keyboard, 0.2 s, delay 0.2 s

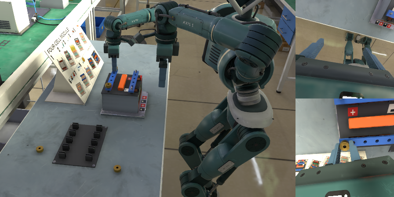R -128 671 1226, 1 100 -1, 6 -1 -100, 24. L 69 494 865, 0 100 0, 7 0 100, 110. Base. Camera 824, 2 57 82, 100 -4 0

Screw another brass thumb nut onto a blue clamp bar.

R> e24 x24
